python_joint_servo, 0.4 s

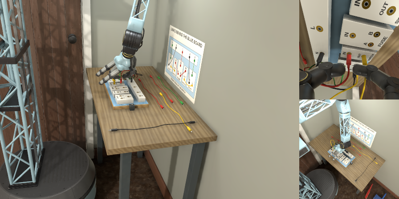R joints 0 80 -18 114 -87 -44 -117, 455 -25 84, -11 45 -89, -97 -24 -1, 13, tips 0 -19 158, 30 125 156, 0 17 161, -30 125 157. Torso joints 902. Camera 266 -1342 616, 24 86 -44, 97 -23 8
arm.servo_j([-0.005, 1.404, -0.323, 1.985, -1.513, -0.775, -2.048])
arm.gripper.move(0.013)
arm.move_thumb(0.000, -0.019, 0.158)
arm.move_index(0.030, 0.125, 0.156)
arm.move_middle(0.000, 0.017, 0.161)
arm.move_ring(-0.030, 0.125, 0.157)
torso.move(0.902)

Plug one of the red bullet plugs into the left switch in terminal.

arm.servo_j([-0.011, 1.402, -0.325, 1.985, -1.514, -0.769, -2.038])
arm.gripper.move(0.009)
arm.move_thumb(0.000, -0.016, 0.158)
arm.move_index(0.030, 0.125, 0.157)
arm.move_middle(0.000, 0.013, 0.160)
